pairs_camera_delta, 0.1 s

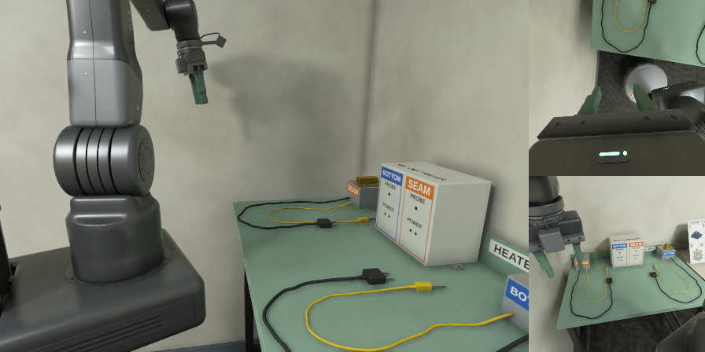R -178 -215 873, 15 95 27, 39 19 -90, 58. Camera 355, 0 -97 -24

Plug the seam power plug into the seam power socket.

position x=+53 y=+12 z=-5 rotation rx=+1.3 ry=+3.9 rz=-3.2
